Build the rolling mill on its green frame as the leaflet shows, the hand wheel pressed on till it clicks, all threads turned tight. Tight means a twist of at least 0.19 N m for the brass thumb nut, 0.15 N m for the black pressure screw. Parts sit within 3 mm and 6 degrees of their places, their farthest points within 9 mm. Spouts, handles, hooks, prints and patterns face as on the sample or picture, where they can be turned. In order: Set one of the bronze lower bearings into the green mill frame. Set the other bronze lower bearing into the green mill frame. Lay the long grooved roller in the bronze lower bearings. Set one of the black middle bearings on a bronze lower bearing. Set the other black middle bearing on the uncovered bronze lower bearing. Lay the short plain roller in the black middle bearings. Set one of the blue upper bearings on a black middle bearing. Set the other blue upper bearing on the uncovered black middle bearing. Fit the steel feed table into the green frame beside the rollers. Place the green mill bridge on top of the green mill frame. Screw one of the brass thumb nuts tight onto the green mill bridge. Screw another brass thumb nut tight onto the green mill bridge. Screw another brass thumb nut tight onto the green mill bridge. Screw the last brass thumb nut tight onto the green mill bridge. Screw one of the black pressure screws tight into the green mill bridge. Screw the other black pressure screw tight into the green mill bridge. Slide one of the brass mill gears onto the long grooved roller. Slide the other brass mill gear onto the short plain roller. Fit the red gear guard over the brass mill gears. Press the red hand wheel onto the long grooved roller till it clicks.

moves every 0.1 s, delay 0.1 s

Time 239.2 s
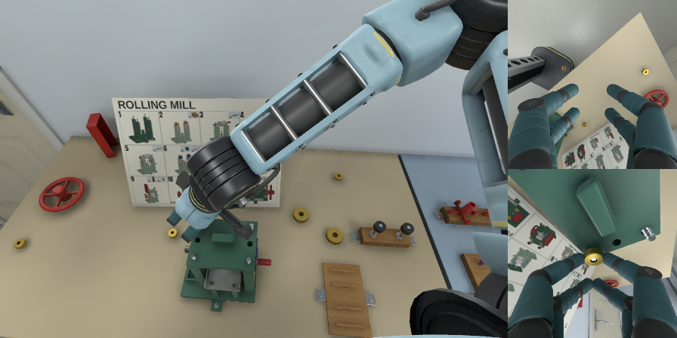C551 R473608310463590524445500416021t519483630i519520631m481507627r481493627e556519315 L387588271500600500427500569035t518526631i519475631m481474631r481526631e380550197

Rt500493501i500506500m500512503r500488503
Rt500496501i500503500m500512503r500488503
Ri500499501m500509503r500491503
R501498498500487500500
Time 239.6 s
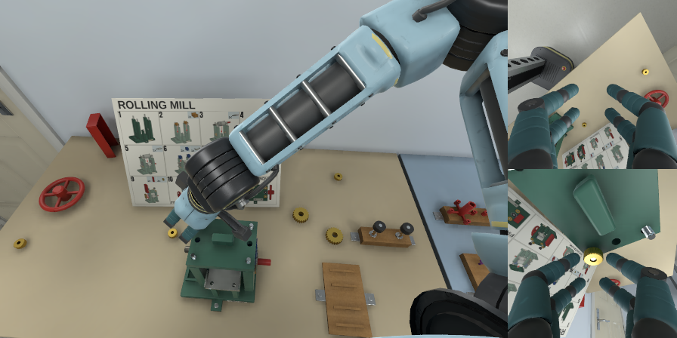C551 R472608310464590525444500417032t519477631i519525631m481519630r481481630e556519315 L387588271500600500427500569035t518526631i519475631m481474631r481526631e380550197

R501496496500465500500m500503501
R501494495500445500500r500498500
R501492494500433500500
R501492494500427501500m500501500
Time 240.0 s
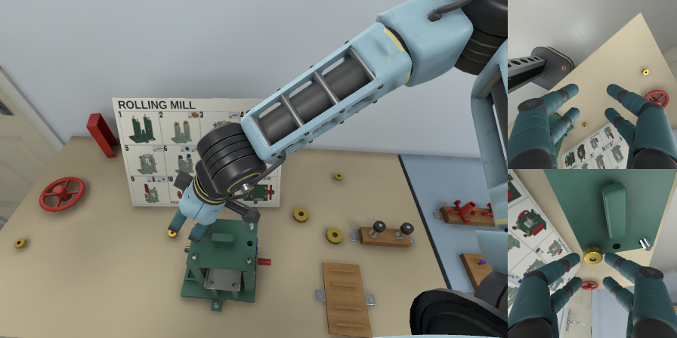C551 R472607308458591509479500402030t519477631i519523631m481522631r481477631e561521316 L387588271500600500427500569035t518526631i519475631m481474631r481526631e380550197

R501494493500423501500
R503497493499421502500
R504498493499420502500
R506498493498420502500
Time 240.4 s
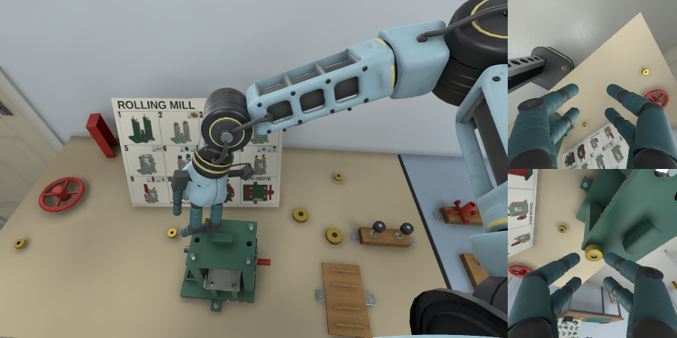C551 R472605306466591476557500418030t519477631i519523632m481523631r481477631e566533320 L387588271500600500427500569035t518526631i519475631m481474631r481526631e380550197

R507498494499420501500
R508499495499420501500
R508499497499420501500e446509497
R508499499499420500500
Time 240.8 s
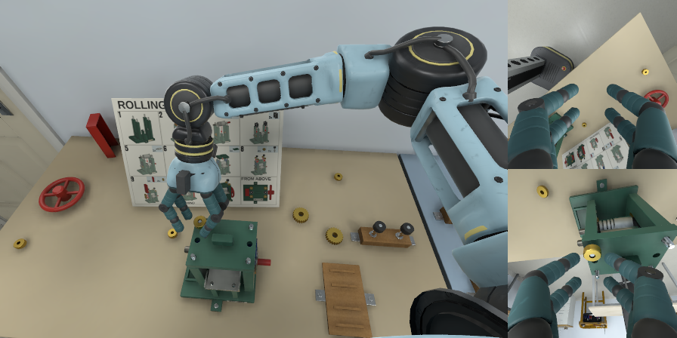C551 R475605304496590457600500491030t519477631i519523632m481523631r481477631e555543322 L387588271500600500427500569035t518526631i519475631m481474631r481526631e380550197

R508499501499420500500
R507499502500420500500
R507499504500420500500
R505499505501421500500e467484486
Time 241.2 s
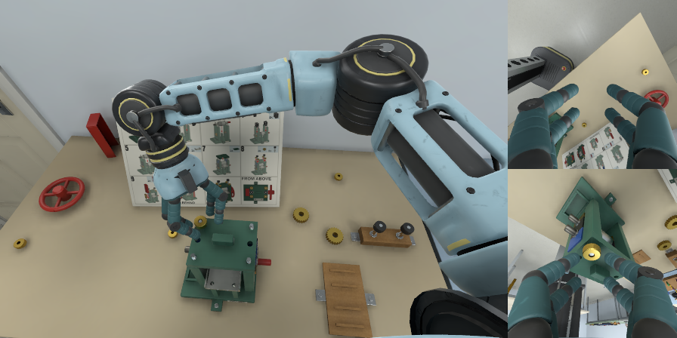C551 R478605305530590469571501571030t519477631i519523632m481523631r481477631e539544319 L387588271500600500427500569035t518526631i519475631m481474631r481526631e380550197

R504499506501421499500e473478486
R503499506501421499500e483478489
R501499506501421499500e493481493
R499499506500421499500e502483497
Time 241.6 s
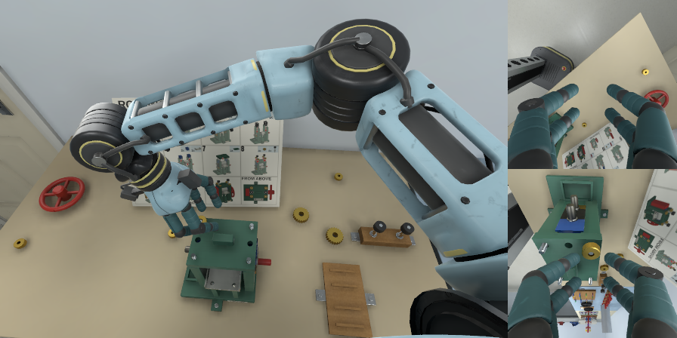C551 R479605308543590504492500600030t519477631i519523632m481523631r481477631e530539316 L387588271500600500427500569035t518526631i519475631m481474631r481526631e380550197

R498499506500421499500
R497501505500421499500
R496503503500421500500
R495505501500421500500
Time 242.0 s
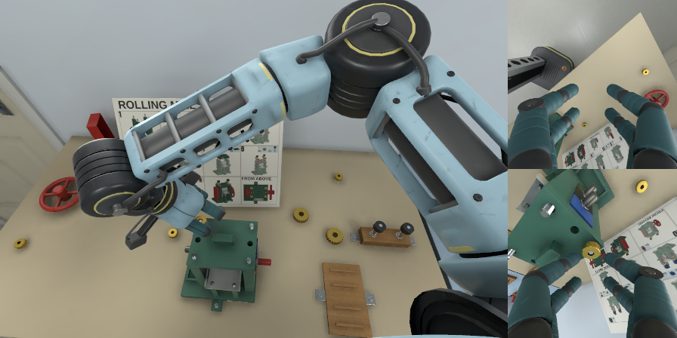C551 R478605311525590536419500558030t519477631i519523632m481523631r481477631e532534315 L387588271500600500427500569035t518526631i519475631m481474631r481526631e380550197

R495507500500421500500
R496506498501430500500t500509500i500494499m500491500r500509500
R497504498501452500500t500511500m500489500r500511500
Rt500505500i500494500m500493500r500507500
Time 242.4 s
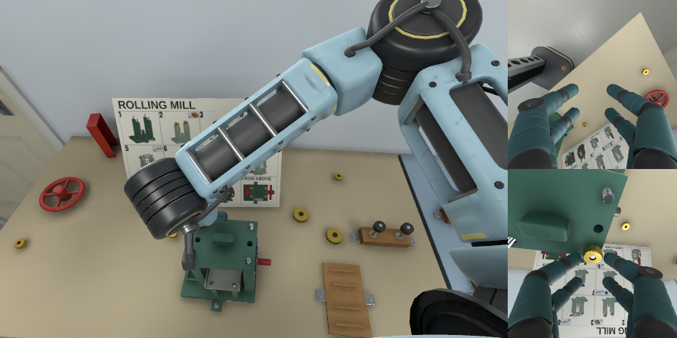C551 R475607311491590543402500480023t519481631i519521631m481520631r481480631e543531318 L387588271500600500427500569035t518526631i519475631m481474631r481526631e380550197

R500500498500490500500i500499500m500495500r500505500
Rt500512495i500483494m500486494r500514494
Rt500525487i500465480m500468480r500532480
R501500499t500535478i500454465m500459466r500540466
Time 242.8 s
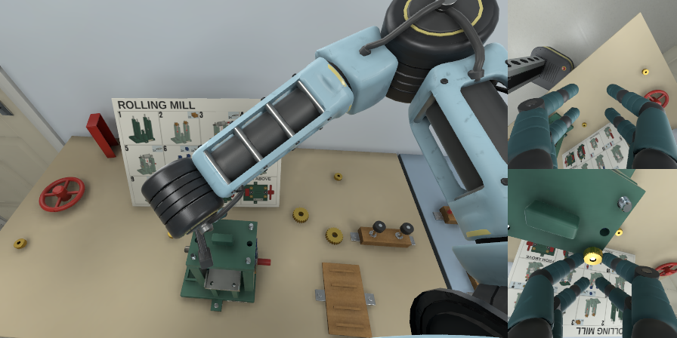C551 R474607311485590542406500466018t519484631i519518631m481508629r481492629e547531319 L387588271500600500427500569035t518526631i519475631m481474631r481526631e380550197

Rt500532480i500456468m500468473r500532473
Rt500532480i500456467m500468473r500532473
Rt500533480i500454465m500467471r500533472
Rt499533479i500454464m500466470r500534471
hold
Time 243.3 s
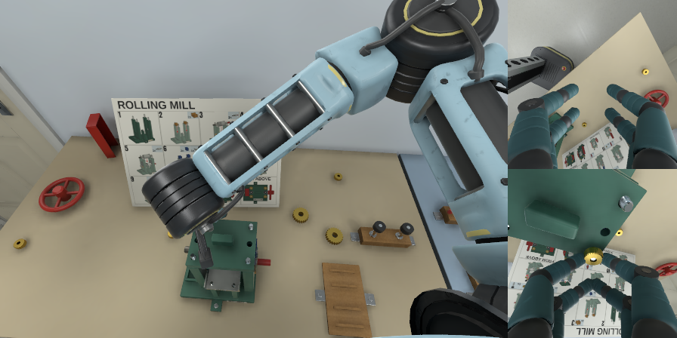C551 R474608311485590541406500466016t519485630i519517631m481505627r481495627e547531319 L387588271500600500427500569035t518526631i519475631m481474631r481526631e380550197

hold
R503499499500522500500
R505499500500544500500
R506499499500562500500
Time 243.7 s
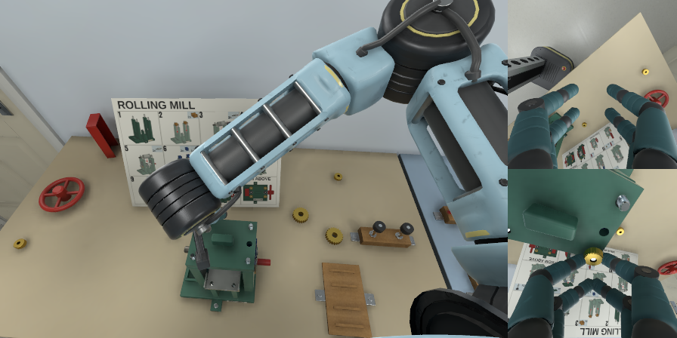C551 R475608311489590542403500476016t518485630i519517631m481505627r481496627e546531319 L387588271500600500427500569035t518526631i519475631m481474631r481526631e380550197

R506499498500570500500
R506499497500572500500
R506499496500573500500
R505499495501574500500
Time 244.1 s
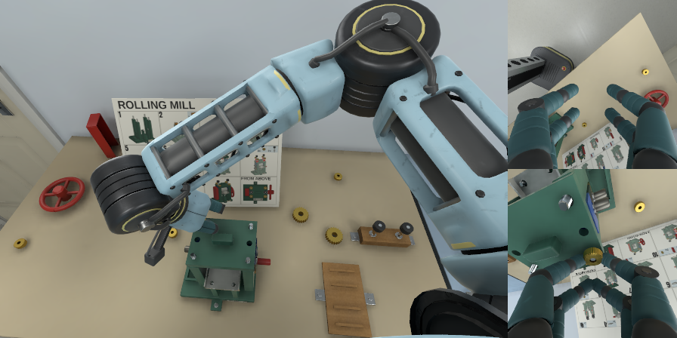C551 R477608311520590538412500548016t518485630i519517630m481505627r481496627e535534317 L387588271500600500427500569035t518526631i519475631m481474631r481526631e380550198

R504499495501574500500e482512495
R503499494501574500500
R501499494500574500500
R500499495500574500500t501534479i499454463r500534470
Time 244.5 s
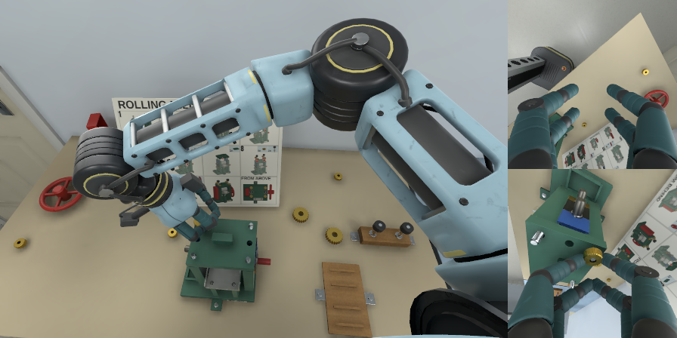C551 R479608308542590512473500596016t517485630i519517630m481505627r481496627e529538316 L387588271500600500427500569035t518526631i519475631m481474631r481526631e380550198

R499499495500574500500
R498499496500574500500
R497499496500574500500
R496499497500574500500e533503511
